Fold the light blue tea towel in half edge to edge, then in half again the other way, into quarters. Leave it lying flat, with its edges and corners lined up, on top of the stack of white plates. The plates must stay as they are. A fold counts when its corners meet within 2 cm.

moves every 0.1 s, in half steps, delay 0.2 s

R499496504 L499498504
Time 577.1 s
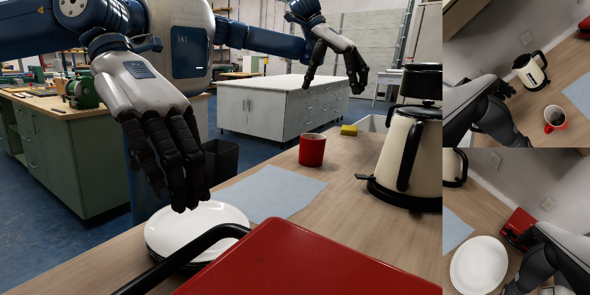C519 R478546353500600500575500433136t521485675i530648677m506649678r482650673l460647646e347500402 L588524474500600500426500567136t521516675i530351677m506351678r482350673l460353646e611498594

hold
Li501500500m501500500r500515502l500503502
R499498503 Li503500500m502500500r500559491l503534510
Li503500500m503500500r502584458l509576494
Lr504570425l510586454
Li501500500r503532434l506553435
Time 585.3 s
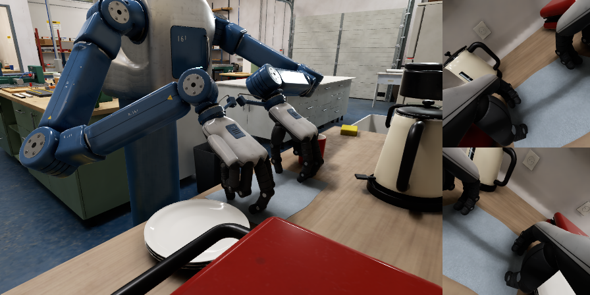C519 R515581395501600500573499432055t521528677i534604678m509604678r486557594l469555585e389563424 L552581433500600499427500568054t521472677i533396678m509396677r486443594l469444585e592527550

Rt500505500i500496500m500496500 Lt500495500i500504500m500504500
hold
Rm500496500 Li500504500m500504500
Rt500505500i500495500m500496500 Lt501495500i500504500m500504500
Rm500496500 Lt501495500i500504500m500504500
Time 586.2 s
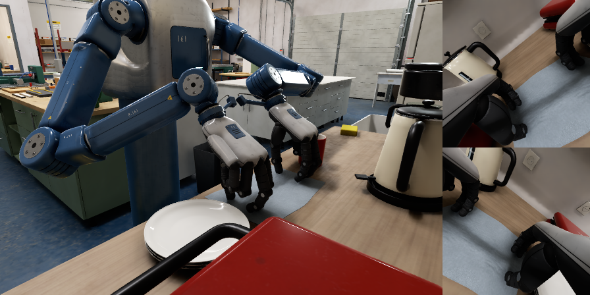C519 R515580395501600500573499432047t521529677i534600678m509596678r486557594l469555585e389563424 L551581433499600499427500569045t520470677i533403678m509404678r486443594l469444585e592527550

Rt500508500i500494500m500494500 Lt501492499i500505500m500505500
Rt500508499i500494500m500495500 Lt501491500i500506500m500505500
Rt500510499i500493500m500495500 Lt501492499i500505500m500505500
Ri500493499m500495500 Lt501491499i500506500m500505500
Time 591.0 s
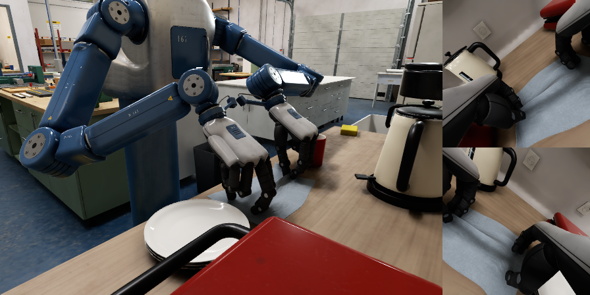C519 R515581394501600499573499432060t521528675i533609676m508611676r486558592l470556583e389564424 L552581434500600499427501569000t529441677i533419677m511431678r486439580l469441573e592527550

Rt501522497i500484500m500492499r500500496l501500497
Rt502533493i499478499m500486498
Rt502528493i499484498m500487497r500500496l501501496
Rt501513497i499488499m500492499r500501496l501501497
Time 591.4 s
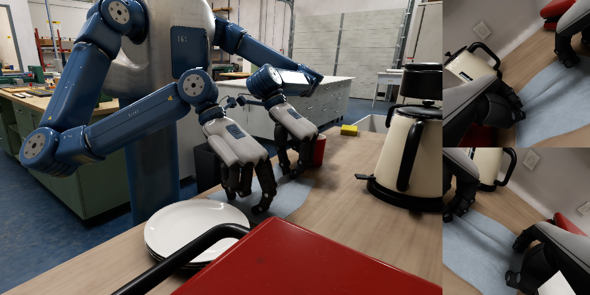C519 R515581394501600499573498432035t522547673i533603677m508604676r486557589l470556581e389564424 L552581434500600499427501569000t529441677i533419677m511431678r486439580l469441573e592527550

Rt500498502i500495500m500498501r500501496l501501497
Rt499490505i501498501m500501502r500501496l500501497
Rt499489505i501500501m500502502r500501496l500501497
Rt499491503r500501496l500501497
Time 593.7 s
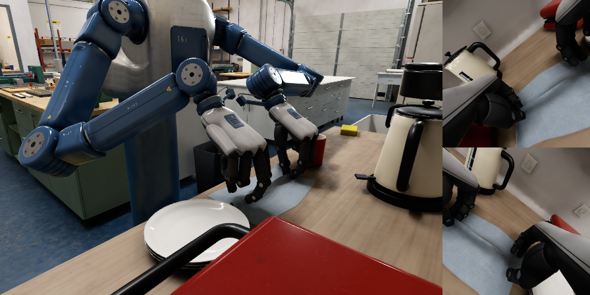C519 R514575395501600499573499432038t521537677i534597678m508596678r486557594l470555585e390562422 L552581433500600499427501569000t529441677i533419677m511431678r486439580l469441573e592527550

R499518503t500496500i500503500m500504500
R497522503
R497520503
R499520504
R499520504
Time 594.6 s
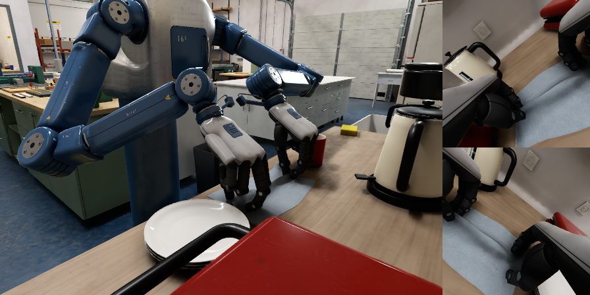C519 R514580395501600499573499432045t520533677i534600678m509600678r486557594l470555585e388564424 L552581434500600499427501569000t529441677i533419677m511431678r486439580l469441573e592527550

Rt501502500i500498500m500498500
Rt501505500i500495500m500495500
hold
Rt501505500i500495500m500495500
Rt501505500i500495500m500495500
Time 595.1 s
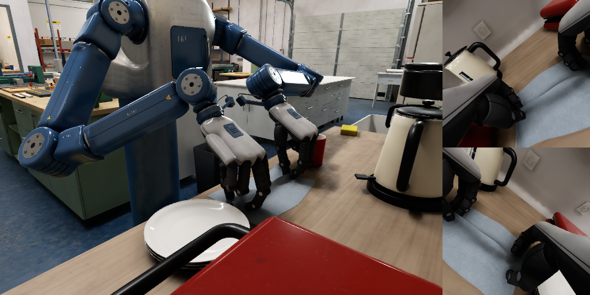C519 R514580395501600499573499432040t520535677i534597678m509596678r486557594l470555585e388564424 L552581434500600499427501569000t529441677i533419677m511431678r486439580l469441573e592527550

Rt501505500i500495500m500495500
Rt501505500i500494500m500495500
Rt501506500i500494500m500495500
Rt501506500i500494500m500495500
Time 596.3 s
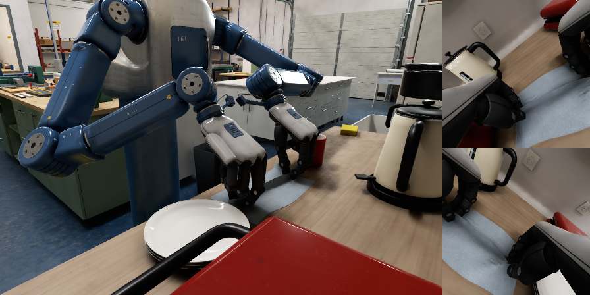C519 R514580396500600499573499432014t521543677i534579678m509578678r486557594l470555585e388564424 L552581434500600499427501569000t529441677i533419677m511431678r486439580l469441573e592527550

Rm500494500
Rt501508498i499497499m499497498
Rt502520494i498491497m499493495r500501497l501501497
Rt503531490i497486495m498489493r500500496l501501496
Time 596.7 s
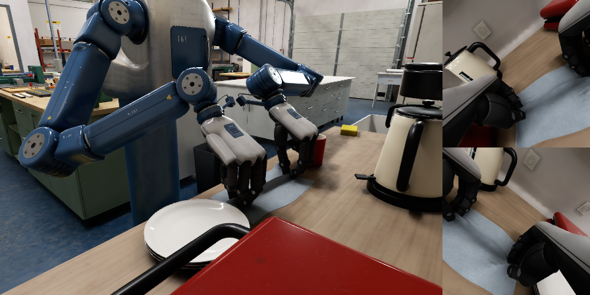C519 R514580396500600499573500432010t521544677i534579678m509572678r486557594l470555585e388564424 L552581434500600499427501569000t529441677i533419677m511431678r486439580l469441573e592527550

Rt503531489i497486495m499487493r500500496
Ri498489496r500500496l501501496
Ri498488495m499487493r500500496
Rt503528489m497486493r500501496l501501497
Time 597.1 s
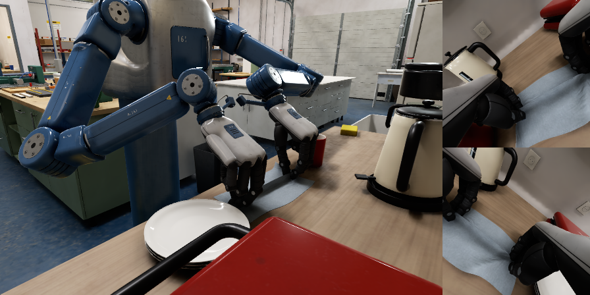C519 R514581396500600500573500432000t521552675i533574676m510571677r486557589l470557580e388564424 L552581434500600499427501569000t529441677i533419677m511431678r486439580l469441573e592527550

Ri497487495r500501496l500501497
Rr500501496l500500497
Rr499501496l500501497
Rt504529489r499501497l500501497
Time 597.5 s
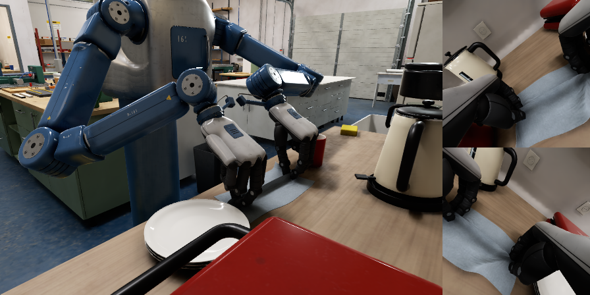C519 R514581396501600499573499432000t521552675i533574677m507571677r486558584l470558576e388564424 L552581434500600499427501569000t529441677i533419677m511431678r486439580l469441573e592527550

Rl500501497
R497506503500500500500r500502498l500501498 L501510502499498498500
R498496501497500497500m501485492 L501500504496498495500
R499484498494500496500r500502499 L501488504496500493500
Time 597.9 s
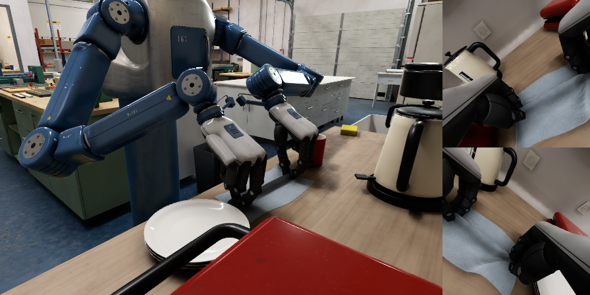C519 R514581396501600499573499432000t521552675i533574677m507571677r486559580l469559573e388564424 L552580433500600499427501568000t529441677i533419677m511431678r486439580l469441573e592527550

R499472498494500494500i497487495 L499476504495500491500
R500466500493500492500t503530489i497486495 L499466504493500492500
R500468500493500492500m495485493 L500466506494500494500e506486498
R500476500494500496500i497485494 L502474506496500495500e506486498
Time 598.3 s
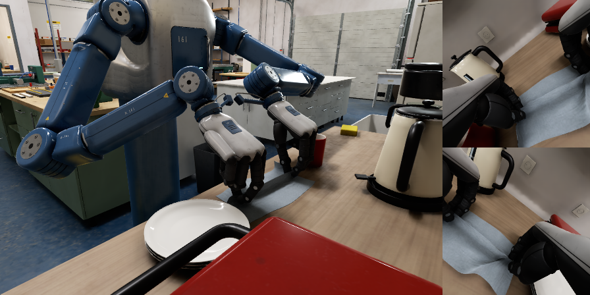C519 R514576395506600495573492432000t522552676i533574678m512571677r486561580l469560572e386563424 L552576433506600494427508568000t529441677i533419677m511431678r486439580l469441573e593526550

R500488500t503531488m497483492 L501488504497500497500e501492497
hold
hold
Rm504488493
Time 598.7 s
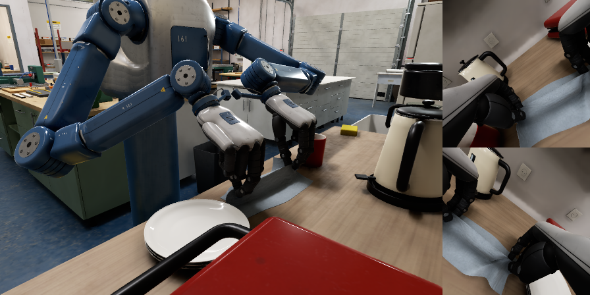C519 R514573394507599493573490432000t523552676i534574678m503567677r486561580l469560572e386563424 L552574433508599492428511568000t529441677i533419677m511431678r486439580l469441573e594525550

hold
hold
Ri496484494m500486492
hold
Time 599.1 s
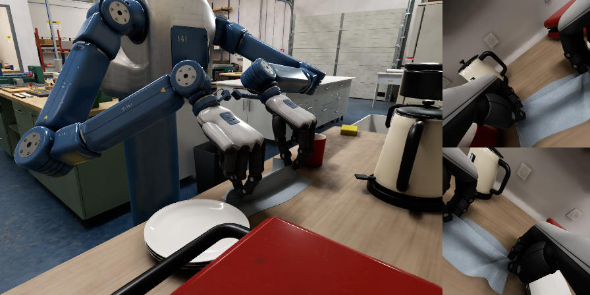C519 R514573394507599493573490432000t524552676i534574678m508568677r486561580l469560572e386563424 L552574434508599493428511568000t529441677i533419677m511431678r486439580l469441573e594525550

Rt501528489i496486494m499489493
R499498503t499513495i498501498m500504497r500499505l501498504
Rt497493500i500519502m501516499r500498506l502495506
Rt497483501i500518501m502522501r500498508l501497510
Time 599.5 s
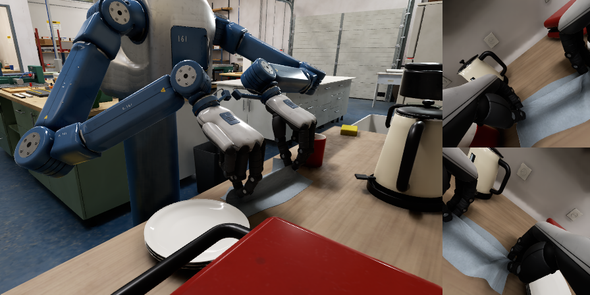C519 R514573394507600493573490432000t524554675i534577678m508572676r486560582l469558575e386563424 L552574433508599493428511568000t529441677i533419677m511431678r486439580l469441573e594525550

Rt497478502i499518500m501523502
Rt499487501l500500505
Rt500497500i500504499r500500503l500500503
hold
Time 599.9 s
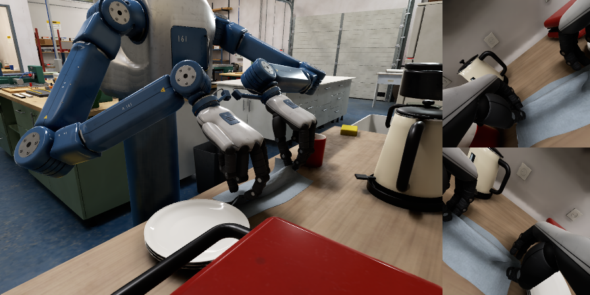C519 R514573394507600493573490432041t521535677i533597678m509597678r486558589l470556583e386563424 L552574434508599493428511568000t529441677i533419677m511431678r486439580l469441573e594525550

Rr500500503
Rr500500503
Rr500499502l501500500
Rm500499500
Rr500499501
hold
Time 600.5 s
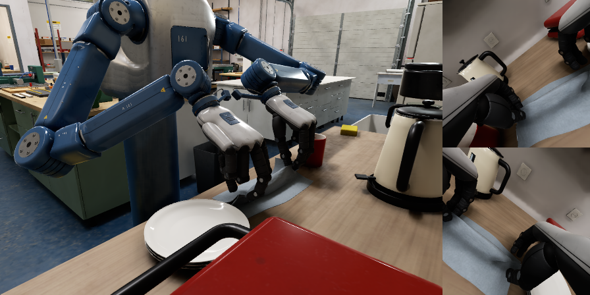C519 R514573394507600493573490432040t521536677i534597678m509597678r486557594l470556585e386563424 L552574434508599493428511568000t529441677i533419677m511431678r486439580l469441573e594525550

hold
R496498506t500497500i500503500m500504500
R492500507501500502500t500493500i500507500m500507500
R492500509503500503500t500490500i500510500m500510500
R492502509503500503500t500489500i500511500m500510500
R494502508503500503500t500489500i500511500m500510500
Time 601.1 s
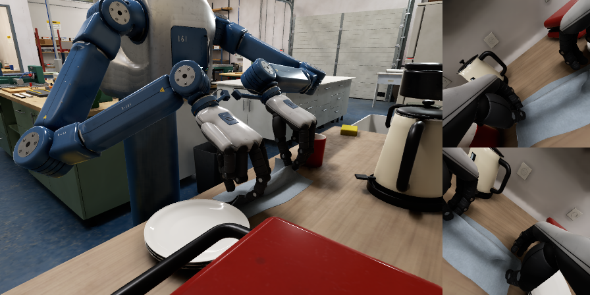C519 R513574395506600494573491432053t521529677i534603678m509604678r486557594l470556585e385563424 L552574434508599493428511568000t529441677i533419677m511431678r486439580l469441573e594525550

R494504508503500503500m500507500
R494504506503500503500
R494506506503500503500
R494506506503500503500
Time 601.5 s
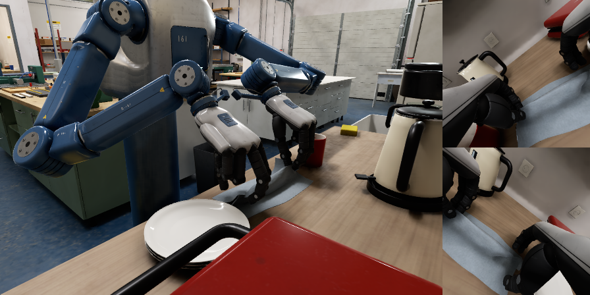C519 R511575396504600497573495432074t521519677i534614678m509614678r486557594l470556585e385563424 L552574434508599493428511568000t529441677i533419677m511431678r486439580l469441573e594525550

R496508506501500504500
R498512505501500504500
R498516505
R498522505503500501500
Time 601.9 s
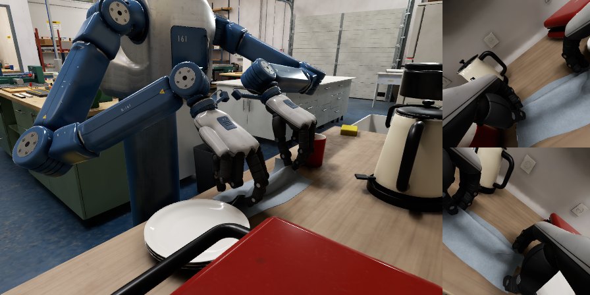C519 R511577397502600498573498432074t521519677i534614678m509614678r486557594l470556585e385563424 L552574434508599493428511568000t529441677i533419677m511431678r486439580l469441573e594525550

R498524505503500501500
R499514504
R499510504
hold
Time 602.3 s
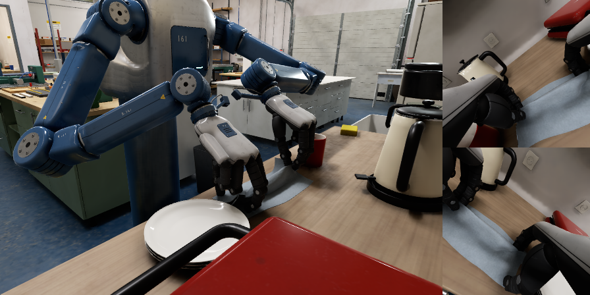C519 R510580397501600500573499432074t521519676i534614678m509614678r486557594l470556585e384563425 L552573434508599492428511568000t529441677i533419677m511431678r486439580l469441573e594525550

hold
R499510503t501499500m500501500
R501510502t501495500i500505500m500505500
R502510499t501490500i499510500m500510500
R502510499t501486501i499515500m500515501
R502510499t502481500i499517499m500517500
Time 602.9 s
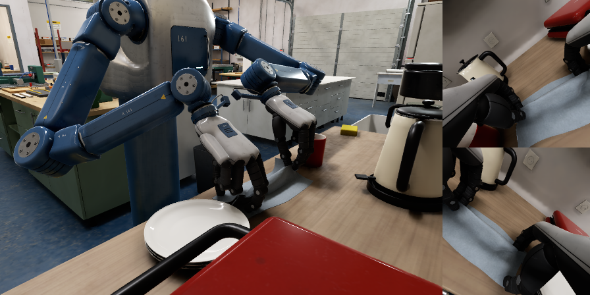C519 R511581397501600500573499432080t521517676i534618678m509618677r486557594l470556585e385563425 L552574434508599493428511568000t529441677i533419677m511431678r486439580l469441573e594525550

R503510501t501479499i500518499m500519500
R503510501t501480498i500517499m500520500
R503508501t501481497i500516498m500521499
R502508499t501484497i500511498m500521499
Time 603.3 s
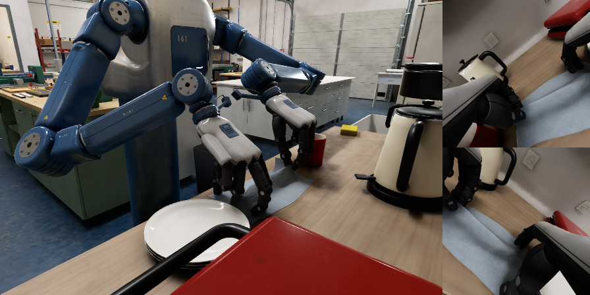C519 R512581396501600499573499432124t522493676i533640677m509637677r486557594l470556585e385563425 L552574434508599493428511568000t529441677i533419677m511431678r486439580l469441573e594525550

R502506499t501489497i501503501m500519499
R502504499t500495498m500515499
R502504499t500501500i500497502m500508500
R502502499t499504501m500502500
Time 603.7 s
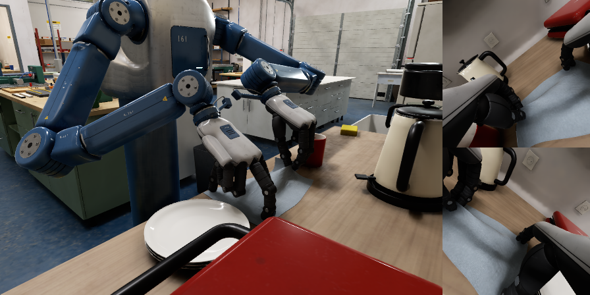C519 R512581396501600499573498432136t523478673i534650676m509659676r486557594l470556585e385564425 L552574433508599493428511568000t529441677i533419677m511431678r486439580l469441573e594525550

R504502499t499505501i500497501m500498501
R504504499t499506501m500495501
R504504499t500507502i500498501m500493502
R502504499t503508502m500492501
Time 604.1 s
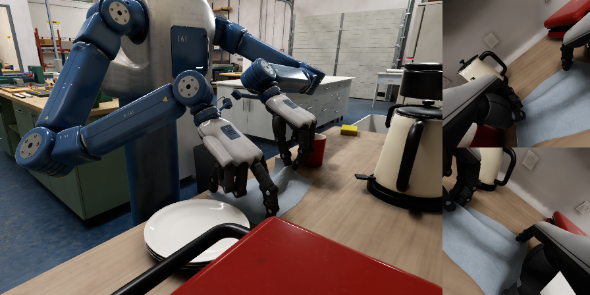C519 R513581395502600499573498432136t522482673i533647677m509659677r486557594l470556585e386564425 L552574434508599493428511568000t529441677i533419677m511431678r486439580l469441573e594525550

R502504499t502506502m500491501
R504504499t500505501m500491501
R504506499m500492501
R504506499i500501499m500493501
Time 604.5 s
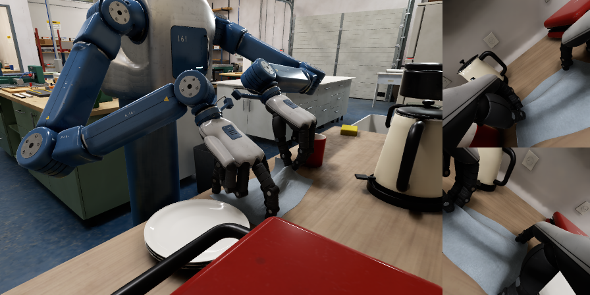C519 R513581394501600499573498432136t524487675i534646678m509653677r486557594l470556585e387564425 L552574434508599493428511568000t529441677i533419677m511431678r486439580l469441573e594525550

R502506499
R502506499t500503501i500502499m500494502
R502506499
hold
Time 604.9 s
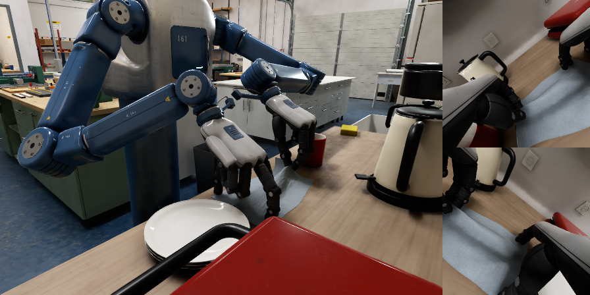C519 R514581394502600499573498432136t522488675i534647677m509648677r486557594l470556585e388563424 L552574434508599493428511568000t529441677i533419677m511431678r486439580l469441573e594525550

Rm499497501
Rt500502500
Rm499498501
hold
Rm499499501
Rt500502501
hold
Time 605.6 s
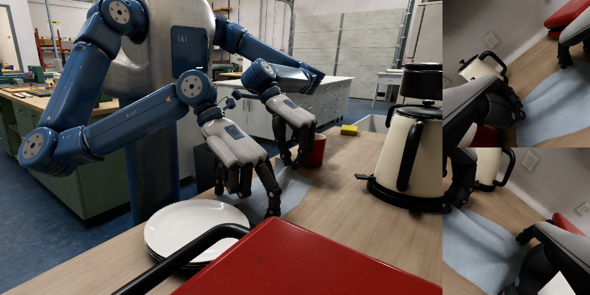C519 R515581393502600499573498432136t522489675i534648677m509647678r486557594l470556585e388563424 L552574434508599493428511568000t529441677i533419677m511431678r486439580l469441573e594525550

hold
Rm500499500
Rt500501500m499500500
Rm500501500
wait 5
Rm499501501
hold
hold
Rm500502500
hold
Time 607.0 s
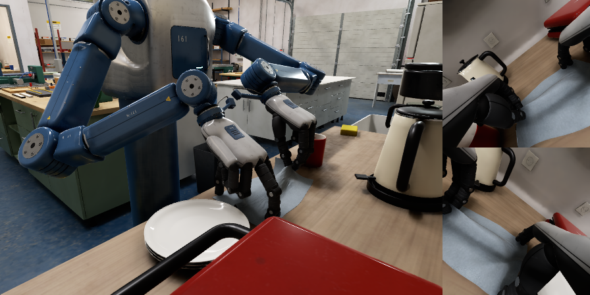C519 R514581393502600499573498432136t522490675i534648677m509648678r486557594l470556585e388563424 L552574434508599493428511568000t529441677i533419677m511431678r486439580l469441573e594525550

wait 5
Rt501500500
hold
Rt499509502i500493501m500497500
Rt499512502i500489501m500493500
Rt499515501i500488501m500490500
Rt499514500i500489500m500487500
Rt500513500i500489500m500487501
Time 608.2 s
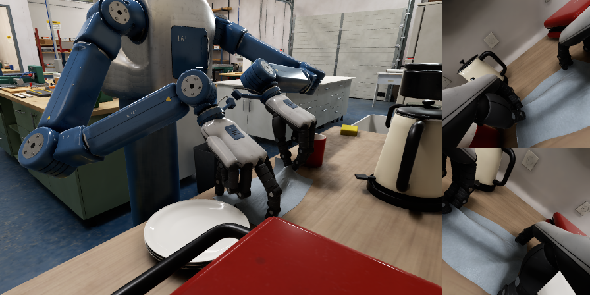C519 R514581393501600499573499432127t522494676i534639678m509646677r486557594l470556585e388563424 L552574434508599493428511568000t529441677i533419677m511431678r486439580l469441573e594525550

Rt500511500i500488500m500487501
Rt500512501i500489501m500487501
Rt500513500i500489500m500487500
Rt500513500i500489500m500488500
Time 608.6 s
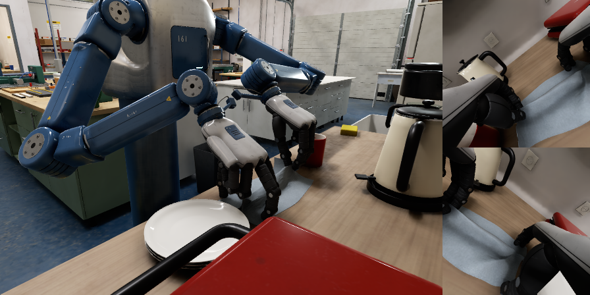C519 R514581393501600499573498432101t521507676i534625678m509634677r486557594l470556585e388563424 L552574434508599493428511568000t529441677i533419677m511431678r486439580l469441573e594525550

Rt500511500i500490500m500488500 L501498502
Rt500509500i500495500m500488501
R499510504t500504500i500495500m500489501
Rm500495500
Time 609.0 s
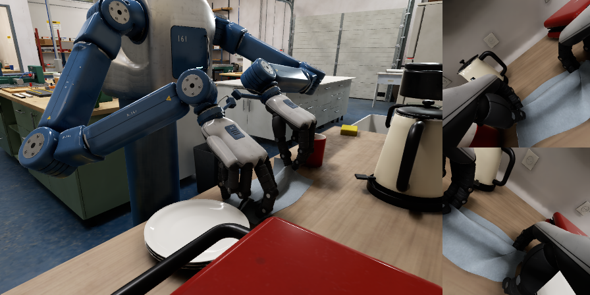C519 R514581393501600499573499432079t521516676i534614678m509619677r486557594l470556585e388563424 L552574434508599493428511568000t529441677i533419677m511431678r486439580l469441573e594525550

Rt501504500m500496500
hold
Rt501505500
Rt501511500i500495500m500496500r500500498l500500499
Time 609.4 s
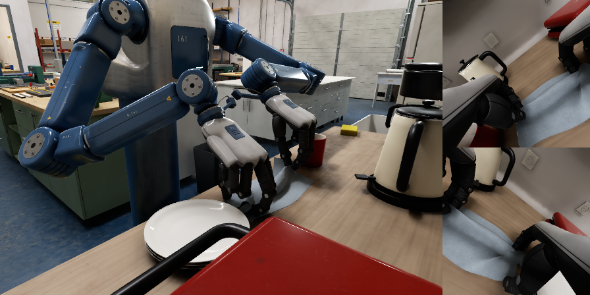C519 R514581393501600499573499432072t521518676i534611678m509612677r486557594l470556585e388563424 L552574434508599493428511568000t529441677i533419677m511431678r486439580l469441573e594525550

Rt502523497i499489498m500491498r500500496l500500496
Rt502531495i499484498m499487497r500500496l501500496
Rt502524496i499487498m499489498r500500496l501501496
Rt500507499m500494500r500500496l501501496
Rt499495502i500495500m500498501r500500496
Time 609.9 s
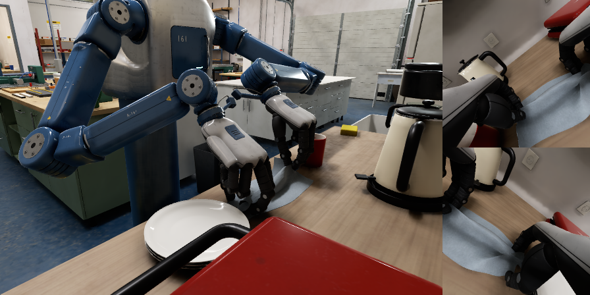C519 R515581393501600500573499432038t522542673i533601677m509601675r486557590l470556581e388563424 L552574434508599493428511568000t529441677i533419677m511431678r486439580l469441573e594525550

Rt499492503i500497501m500500502r499501496l500501497
Rt499493502r499501496l500501497
R498508505l500501497
Rt500495501i500497500m500499501r500502498
